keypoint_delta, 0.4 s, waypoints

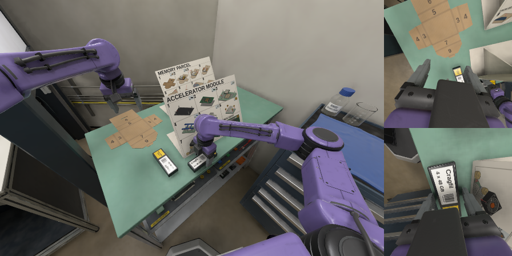R 52 542 353, 0 100 0, -63 0 78, 68. L -260 327 452, -3 98 21, 98 -1 19, 84. Camera 1426, 0 70 71, 100 0 0

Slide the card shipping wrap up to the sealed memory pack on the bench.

R472470490514499513487499486 L466603547492489533500489542
